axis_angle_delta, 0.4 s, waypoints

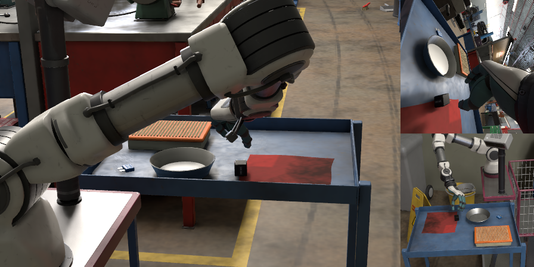R 536 459 88, 16 58 -80, -80 55 24, 49, tips 15 15 125, 21 79 126, 4 79 125, -12 79 122. Camera 727 -925 576, -18 93 -32, 98 18 -3

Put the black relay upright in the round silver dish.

position: 0.9 -0.8 -1.1; rotation: 0.26 -0.38 0.89 28.6; thumb: 0.0 0.0 0.0; middle: 0.0 -0.1 0.0; ring: 0.0 0.0 0.0
